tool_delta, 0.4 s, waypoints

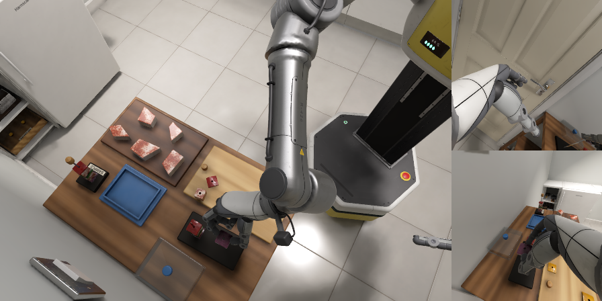R -35 677 98, -25 85 -46, -88 0 48, 13, tips 16 30 122, 18 72 124, 7 47 74, -11 45 66. L 338 594 19, -93 37 -7, -8 -2 100, 104, tips 9 10 133, 25 -112 135, 7 -113 135, -11 -113 131. Camera 834, -4 91 41, 100 5 0

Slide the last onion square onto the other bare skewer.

R502503503500501500487t500503500i501496499m500500500r500500499 L500500500500500500500
